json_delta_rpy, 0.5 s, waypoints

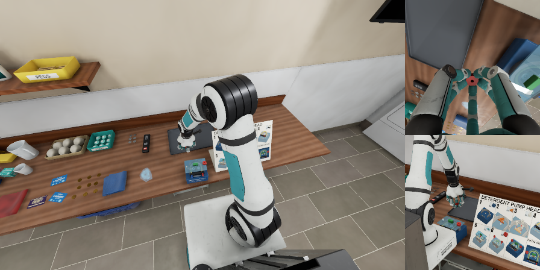R 552 165 149, 19 6 -98, -84 53 -13, 20, tips 0 -18 146, 16 -6 145, 11 14 146, -10 15 146, -17 -6 146. Base. Camera 18 172 881, 63 -14 -76, -21 -98 0

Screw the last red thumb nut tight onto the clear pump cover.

{"arm": {"position": {"x": -111.4, "y": 19.7, "z": -2.3}, "rotation": {"roll": -3.7, "pitch": 10.7, "yaw": 40.8}, "grip": 0.04, "thumb": {"thumb_x": 0.0, "thumb_y": 7.7, "thumb_z": -3.9}, "index": {"index_x": -7.0, "index_y": 4.0, "index_z": -3.0}, "middle": {"middle_x": -5.8, "middle_y": -7.8, "middle_z": -5.1}, "ring": {"ring_x": 4.0, "ring_y": -11.0, "ring_z": -5.0}, "little": {"little_x": 10.8, "little_y": 3.7, "little_z": -6.0}}, "base": {"forward": -0.1, "left": 0.0, "turn_left": 0.0}}
